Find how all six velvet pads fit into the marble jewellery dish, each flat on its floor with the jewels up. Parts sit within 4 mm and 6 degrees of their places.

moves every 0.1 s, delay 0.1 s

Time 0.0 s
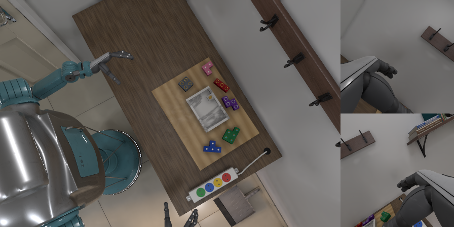C581 R508771200523528593597489480096t515488623i521606624m504606625e403779159 L450762339590513458457507410096t515512623i521394624m504394625e334781308

hold
B500500502
B500500509
B501501518
B502501527
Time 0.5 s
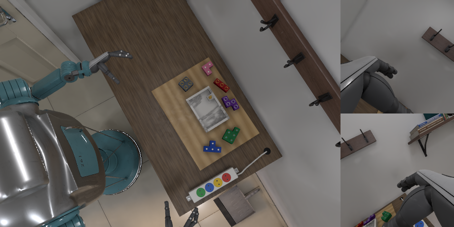C581 R508771202521528594598489481096t515488623i521606624m504606625e404779159 L448761340591513460459507409096t515512623i521394624m504394625e334781307

B502501536
B502501544
B503501551
B503502557
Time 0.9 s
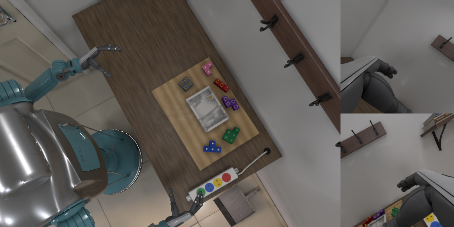C581 R513771218510528596599489493096t515488623i521606624m504606625e413779163 L437761348595513471470507405096t515512623i521394624m504394625e327781302

B504502563
B504502568
B504502573
B504502576
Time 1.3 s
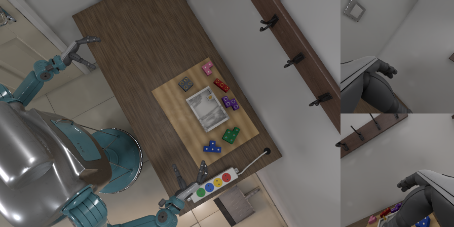C581 R516771246490528596599489513096t515488623i521606624m504606625e429779171 L416762358599513490489507401096t515512623i521394624m504394625e318781292

B504502578
B504503580
B504503580
B504502579
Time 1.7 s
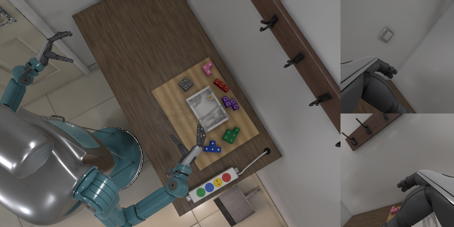C581 R513771280467528590592489537096t515488623i521606624m504606625e446779186 L388762364598513515514507401096t515512623i521394624m504394625e309781276

B504502578
B504502575
B504502571
B504502567
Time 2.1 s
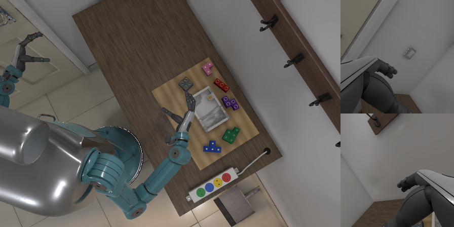C581 R501771310447528580581489557096t515488623i521606624m504606625e459779204 L361762363592513537537507407096t515512623i521394624m504394625e305781259

B504502562
B503502555
B502501548
B502501540
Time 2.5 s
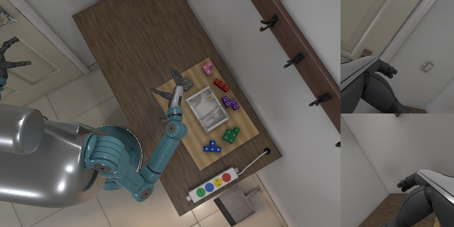C581 R488771332433528569569489571096t515488623i521606624m504606625e466779220 L340762358584513553553507415096t515512623i521394624m504394625e304781245

B502501532
B501501524
B501500515
B501500506
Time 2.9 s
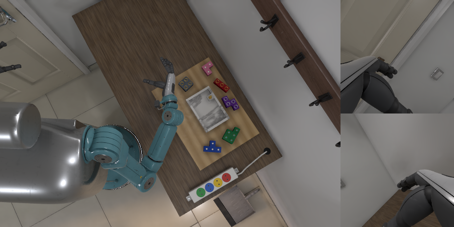C581 R480771342427528563563489577096t515488623i521606624m504606625e468779229 L330762354578513561561507421096t515512623i521394624m504394625e305781237

hold
hold
hold
hold
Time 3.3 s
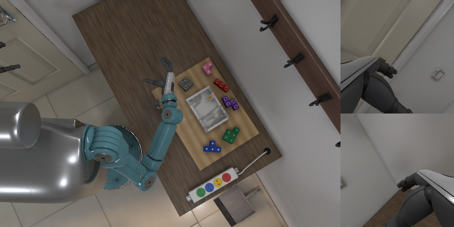C581 R479771342427528562562489578096t515488623i521606624m504606625e469779230 L330762354578513561561507421096t515512623i521394624m504394625e305781236

hold
hold
R500505500e503502498 L500505500e500504500
R500513500e506507496 L500513500e501512500
R500521500e507513496 L500521501e500518500
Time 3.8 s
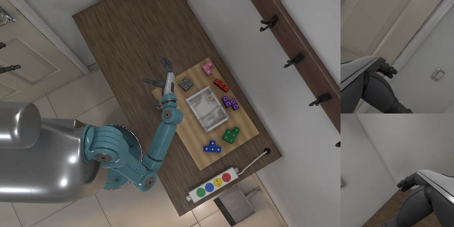C581 R479773342427528562562489578096t515488623i521606624m504606625e469780230 L330763354578513561561507421096t515512623i521394624m504394625e305781236

R500525501e505517497 L500525501e499519499
R500526501e503517498 L500527500e498518498
R500523500e502517498 L500524500e499518498
R500518499e503516498 L500518500e500519500
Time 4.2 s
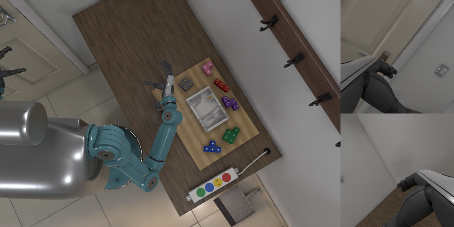C581 R479784342427528562562489578096t515488623i521606624m504606625e471786229 L330774354578513561561507421096t515512623i521394624m504394625e305789236

R500511499e505513498 L500510499e502518501
R500503500
hold
L500499500
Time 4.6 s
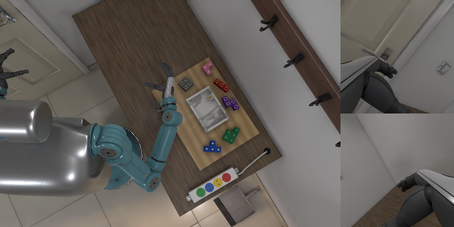C581 R479787342427528562562489578096t515488623i521606624m504606625e473791228 L330778354578513561561507421096t515512623i521394624m504394625e305795236

hold
R500501500
Rm500499500
Ri498500500m500488501
Ri496500500m500457488
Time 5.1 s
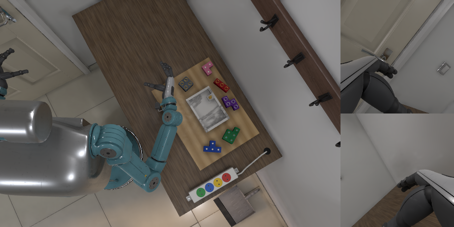C581 R479787342427528562562489578096t515488623i521606624m504605625e472791228 L330778354578513561561507421096t515512623i521394624m504394625e305795236

Ri495500500m501443464
Rm502458455
Ri498500500m502481467
Rm501495486
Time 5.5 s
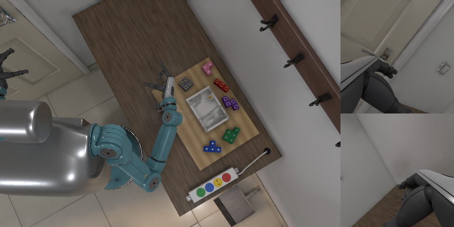C581 R479787342427528562562489578072t515488623i516604624m505546586e472791228 L330778354578513561561507421096t515512623i521394624m504394625e305795236

Rm500498493
Rm500500495
R502501499500501500500t500505501i500495501
R507502496499503499500t500510501i500490501
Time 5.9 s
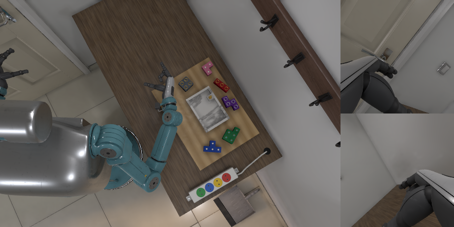C581 R479787342427528563562489577072t515488623i516605624m506544575e472791228 L330778354578513561561507421096t515512623i521394624m504394625e305795236

R514505491498506498500t500512501i500488501
R523507485497509498500t500510501i500491501
R533510479496513497500t500510501i500490501m500500499
R539513475495516497500t500501500i500498500m500499500
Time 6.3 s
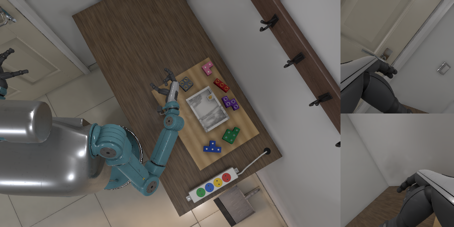C581 R485789339433531567568490572053t515500625i516593625m506544575e471790224 L330778354578513561561507421096t515512623i521394624m504394625e305795236

R541514473494517497500t500502499i500498499
R542515472493518497500t500511500i500490500m500500499e493488482
R542515472493518497500t499500500i499500500m500501500e498485481
R541514472493518497500t500499500e495490486
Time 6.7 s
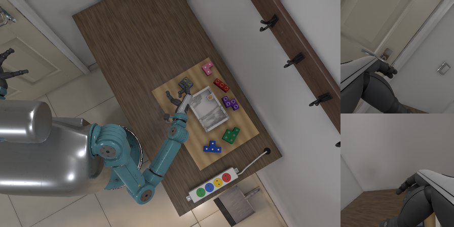C581 R506796326455541579585492552039t515509625i516583626m506543574e466786217 L330778354578513561561507421096t515512623i521394624m504394625e305795236

R540514472493518498500
R539514472493519499500
R539515472492519499500
R538515473492518499500
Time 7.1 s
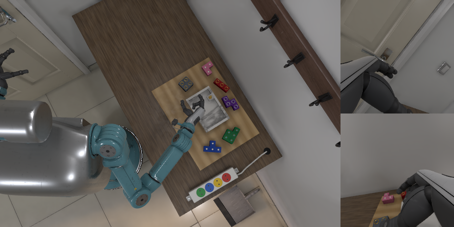C581 R524802315479550584596494528046t515506625i515588626m506544574e463784213 L330778354578513561561507421096t515512623i521394624m504394625e305795236

R538515472492518500500
R537515472493518501500
R536516472493518501500
R535516473492518501500
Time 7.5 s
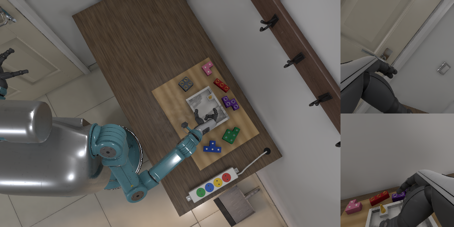C581 R541809302500559580600496503046t515506625i515588626m506544574e459789218 L330778354578513561561507421096t515512623i521394624m504394625e305795236

R535515473492518502500
R535515473493518502500
R534516472493518502500
R533517472493519503500
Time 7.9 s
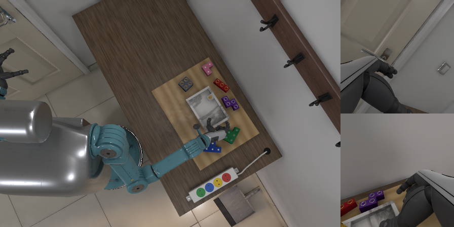C581 R555815292516567573598498480046t515506625i515588626m506544574e460794226 L330778354578513561561507421096t515512623i521394624m504394625e305795236

R532517474493518503500
R529516477494516503500
R522515482496512503500
R513512489497507502500
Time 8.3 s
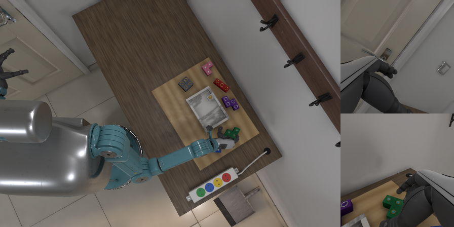C581 R570823279531574559589500454046t515506625i515588626m506544574e464798236 L330778354578513561561507421096t515512623i521394624m504394625e305795236

R506509495498504501500
R503504498
hold
hold
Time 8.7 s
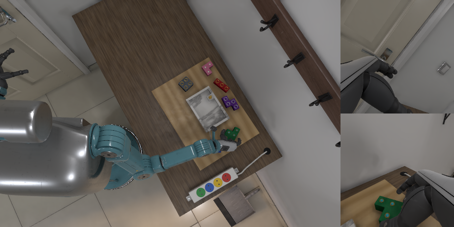C581 R572827276532576556586500450046t515506625i515588626m506544574e466798239 L330778354578513561561507421096t515512623i521394624m504394625e305795236

hold
R500504501
R500509501t500509500i501491500m500499499
R500512501500500499500t500501500i501499500m500499500
R500512501t500509500i501492500m500500499
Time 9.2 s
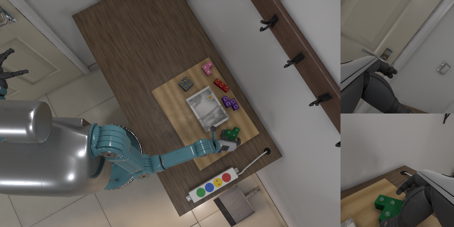C581 R573829277533576556586500450039t515510625i515584626m506544574e466799239 L330778354578513561561507421096t515512623i521394624m504394625e305795236

R500509500t500497500i500503500m500500501
R500506500
R500503500
hold
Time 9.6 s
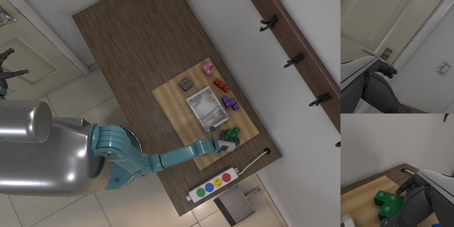C581 R573832277533576556587499450041t515508625i515586626m506543575e465799240 L330778354578513561561507421096t515512623i521394624m504394625e305795236

hold
Rt500501500i500498500
Rt500504500i500496500
hold
Ri500496500
Rt500503500i500496500
Ri500496500
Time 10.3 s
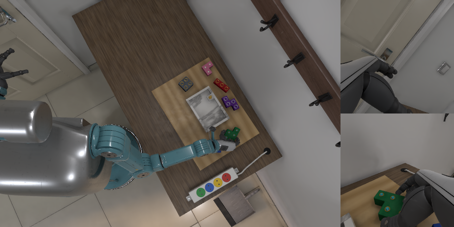C581 R573833277533576556586499450037t515511625i515582626m506543575e465799240 L330778354578513561561507421096t515512623i521394624m504394625e305795236

Rt500499500i500499500
Rt500504499i500495499m500500498
Rt500510499i500490499m500500497
Rt501513499i501488499m500500497
Rm500500497
R500495500500499500500t501515498i501486498m500500497
R499488501500498500500m500500497
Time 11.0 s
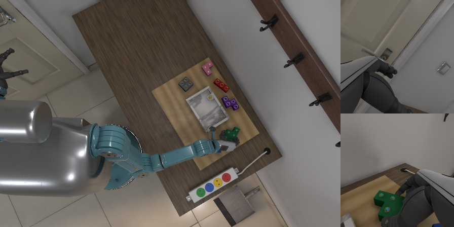C581 R573833277533576556586499450034t515512624i515579626m506543571e465799240 L330778354578513561561507421096t515512623i521394624m504394625e305795236

R498481504500494500500m500500497
R496478509500490500500
R494482513500485500500m500500497
R492488515500482500500
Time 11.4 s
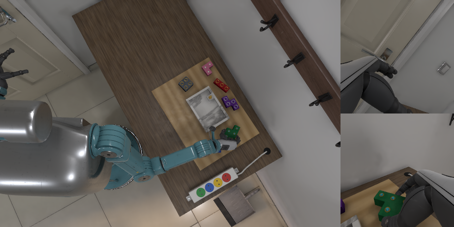C581 R572826279528576558590499457034t515513624i515579625m506544568e467797236 L330778354578513561561507421096t515512623i521394624m504394625e305795236

R492492515500481500500m500500497
R492494515501481500500
R492495516501481500500
R493496516500481500500t500514499m500501499
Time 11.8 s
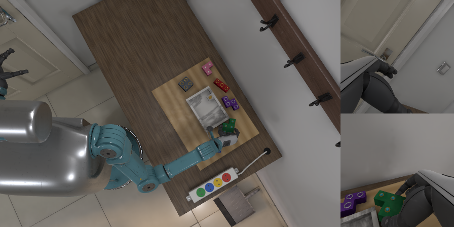C581 R567822286512576564598499483034t515513624i515579625m506544564e472790226 L330778354578513561561507421096t515512623i521394624m504394625e305795236

R492498516500481500500
R492498516500481500500
R492499516500481501500
R492499517501481501500
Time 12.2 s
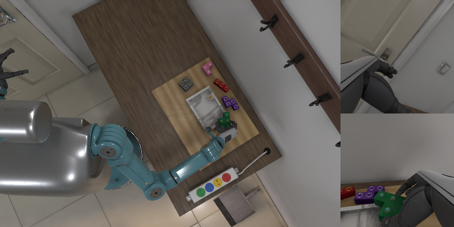C581 R563821292494576565599499511034t515512624i515579625m506544563e480782221 L330778354578513561561507421096t515512623i521394624m504394625e305795236

R493500517501481500500
R493502517500481500500
R493504516500483500500
R493504513500485500500
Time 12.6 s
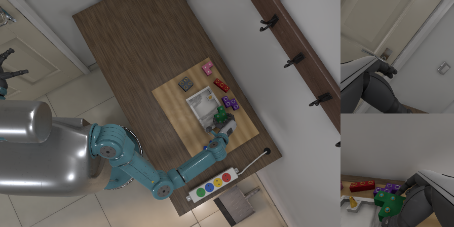C581 R560821299476576560593500538035t515512624i515579625m506545563e488779223 L330778354578513561561507421096t515512623i521394624m504394625e305795236

R495506509500490500500
R498507505500494500500
R499505502
hold
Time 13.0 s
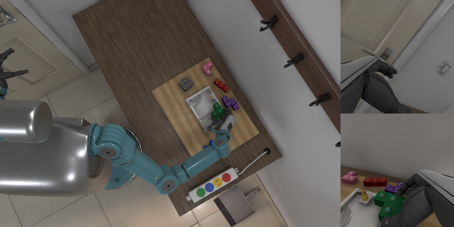C581 R557824303466576556585500552035t515512624i515579625m506545563e491779228 L330778354578513561561507421096t515512623i521394624m504394625e305795236

hold
hold
R500503500
R501505501
R501505501
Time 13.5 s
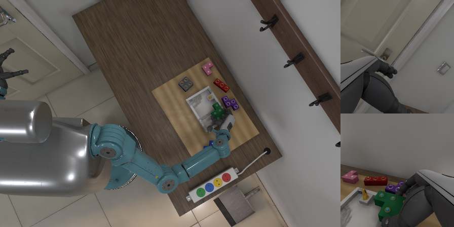C581 R557824304466576556585500552035t515512624i515579625m506545563e491780229 L330778354578513561561507421096t515512623i521394624m504394625e305795236

R500505500
R500505500499500499500
R500505500
R500505500500500500500
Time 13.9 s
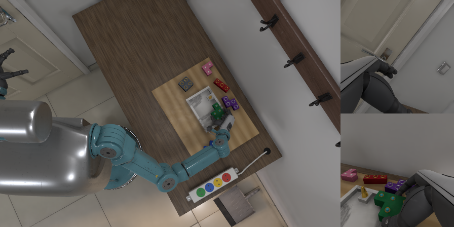C581 R557827304466576555585499552035t515512624i515579625m506545563e491780230 L330778354578513561561507421096t515512623i521394624m504394625e305795236

R500505500
R501504499
R503502499
hold
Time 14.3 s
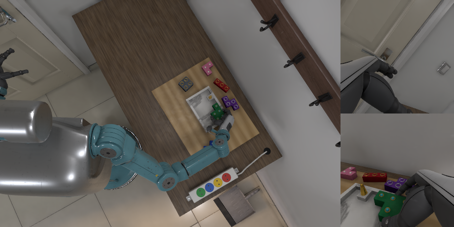C581 R557829304466576555585500552035t515512624i515579625m506545563e491781231 L330778354578513561561507421096t515512623i521394624m504394625e305795236

R502500500
hold
hold
R500500500t501513499i502488499
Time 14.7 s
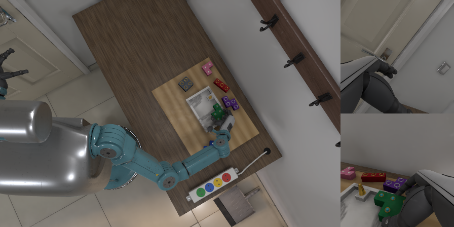C581 R558829304466576555585500552035t515512624i515579625m506545563e492781231 L330778354578513561561507421096t515512623i521394624m504394625e305795236

R500501500t500506500i501494500
Rt500499500i499500500
R500499500t500499500i499501500
R500494501t500499500i500502500
R501488503498499499500t500498500i500502500
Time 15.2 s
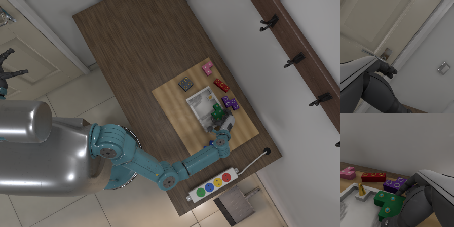C581 R558829304466576555585500552037t515510625i514581626m506545563e492781231 L330778354578513561561507421096t515512623i521394624m504394625e305795236

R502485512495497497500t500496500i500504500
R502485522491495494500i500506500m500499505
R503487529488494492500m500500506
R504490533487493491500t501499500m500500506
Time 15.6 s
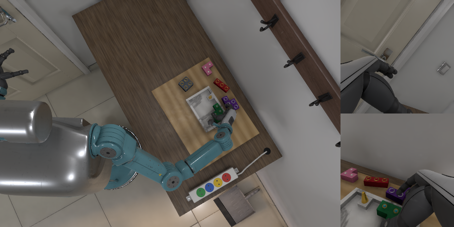C581 R559823310469583546582499557043t514507625i515586626m506544566e496777231 L330778354578513561561507421096t515512623i521394624m504394625e305795236

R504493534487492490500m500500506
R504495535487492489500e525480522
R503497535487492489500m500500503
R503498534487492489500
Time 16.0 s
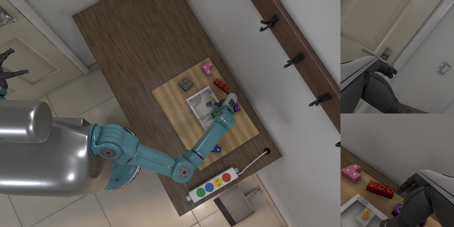C581 R561821322476593528576500565044t515506625i515587626m506544573e506769239 L330778354578513561561507421096t515512623i521394624m504394625e305795236

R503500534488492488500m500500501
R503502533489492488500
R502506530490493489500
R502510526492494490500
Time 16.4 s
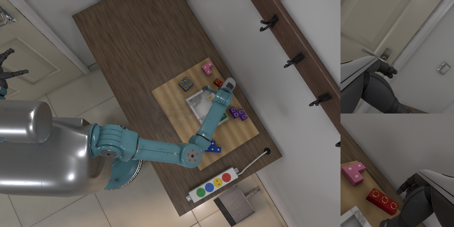C581 R563822337492599507567500574044t515506625i515587626m506544574e514762252 L330778354578513561561507421096t515512623i521394624m504394625e305795236

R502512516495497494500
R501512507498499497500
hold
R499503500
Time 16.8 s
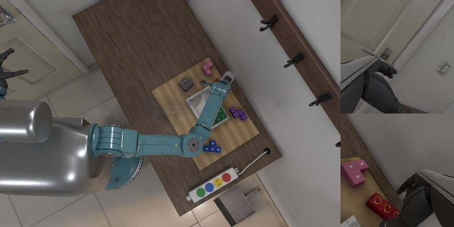C581 R564826343500600500564500577044t515506625i515587626m506544574e515762261 L330778354578513561561507421096t515512623i521394624m504394625e305795236

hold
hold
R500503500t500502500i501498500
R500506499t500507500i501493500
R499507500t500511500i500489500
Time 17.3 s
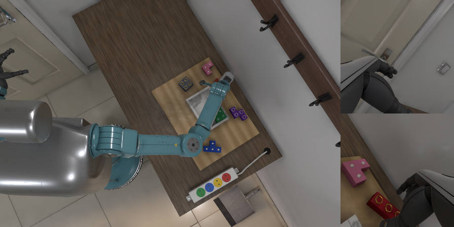C581 R564827343500600500564500577044t515506625i515587626m506544574e515763262 L330778354578513561561507421096t515512623i521394624m504394625e305795236

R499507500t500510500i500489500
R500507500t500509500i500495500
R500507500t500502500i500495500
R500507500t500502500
